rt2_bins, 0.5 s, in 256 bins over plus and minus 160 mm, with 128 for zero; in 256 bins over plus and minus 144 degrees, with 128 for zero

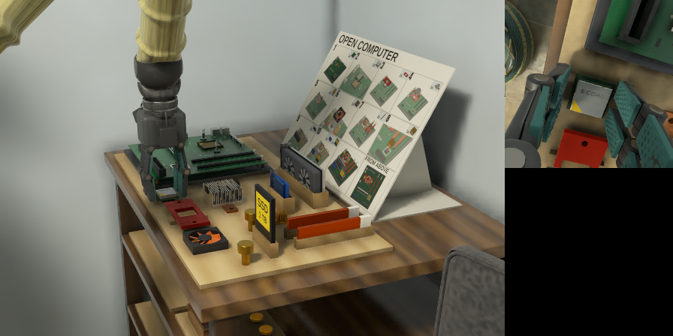R 638 -110 37, 0 1 -100, 89 -46 0, 47. Camera -215 -1078 544, 71 62 -35, 66 -76 -1

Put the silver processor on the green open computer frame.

0 129 128 128 128 128 128 235
